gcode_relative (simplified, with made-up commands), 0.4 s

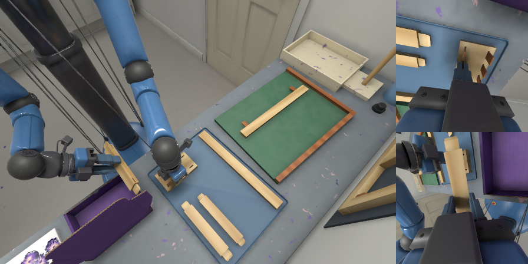R 405 -86 154, 26 69 -68, 0 -70 -71, 35. L 539 53 53, 0 -1 -100, -100 -3 0, 2. Base. Camera 788 -16 776, -40 30 -86, 65 76 -4

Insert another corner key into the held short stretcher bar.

T1 G91 G1 X0.0 Y0.0 Z0.0 A0.0 B0.0 C0.0 S25.3
T2 G91 G1 X-1.5 Y-0.7 Z42.7 A-0.8 B1.4 C2.0 S0.0
